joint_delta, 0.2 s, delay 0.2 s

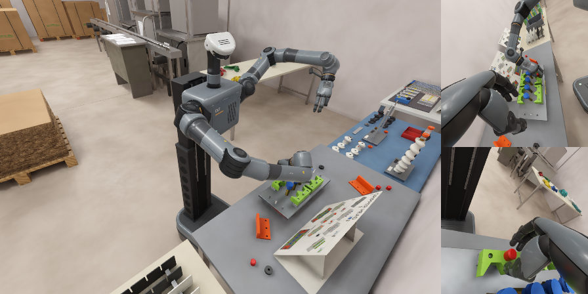R joints 77 30 -90 72 -53 66 83, 452 78 127, 4 1 -100, -74 67 -2, 34, tips 17 21 123, 26 72 124, 6 71 124, -13 41 61. L joints 44 117 -31 106 149 -76 -59, 451 378 410, 0 0 -100, -34 94 0, 47, tips 17 -15 124, 26 -78 124, 6 -78 125, -13 -40 66. Torso joints 730. Base. Camera 661 -733 898, -48 63 -61, 78 62 2

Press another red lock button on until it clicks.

R520541514543507509530501t500500501i500500500m500501500r500500505 L500501500501500500501499t500500500i500500500m500500500r500500500 B500500500
